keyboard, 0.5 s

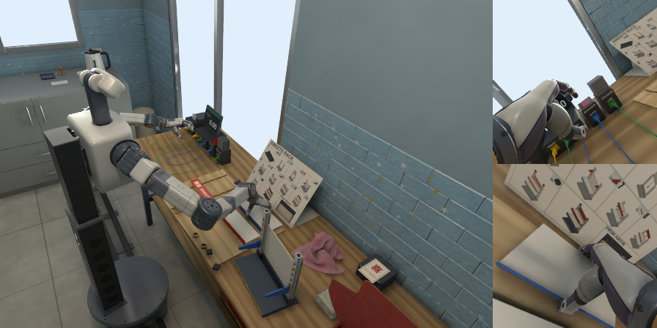R 125 1155 1231, -5 100 -4, 81 6 58, 96, tips 16 -14 121, 21 113 120, 4 109 123, -12 110 121, -27 103 103. L -302 984 1716, 60 79 11, -76 61 -24, 64, tips 15 -7 124, 24 -86 126, 6 -87 125, -10 -40 66, -22 -39 60. Base. Camera 1176, 3 57 82, 100 -6 0

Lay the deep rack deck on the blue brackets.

R> r16 x1 thumb -2 5 1 index 0 -6 1 middle 0 -1 0 ring 0 -3 0
